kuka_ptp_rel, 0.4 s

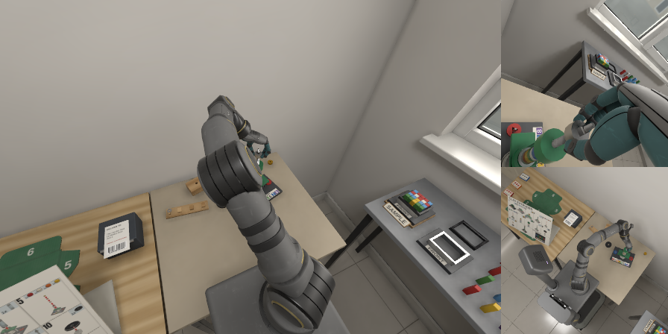R joints -30 38 -44 82 -12 81 112, 486 -112 237, 2 -4 -100, -48 -88 3, 18, tips 12 22 104, 18 54 105, 3 53 105. Torso joints 579. Base. Camera 13 128 750, 62 -27 -74, -40 -92 0

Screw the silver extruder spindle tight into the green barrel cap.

PTP_REL {A1 2.08, A2 3.02, A3 -0.07, A4 -4.34, A5 2.90, A6 4.93, A7 3.59}
GRIP(3.0)
